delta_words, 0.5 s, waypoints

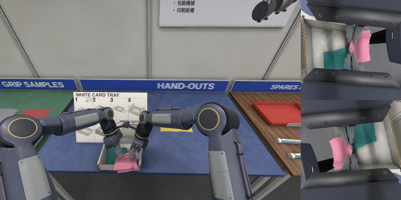R -93 650 389, -39 87 -31, 12 38 92, 3. L -152 651 396, 29 87 -40, -11 -38 -92, 3. Base. Camera 1512, 0 61 80, 100 0 0

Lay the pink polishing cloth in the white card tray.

R right 1 down 15 away 21 tipaway 3 cw 1 tipright 1 close 2 L down 16 away 22 tipaway 3 cw 1 close 2 B500500500
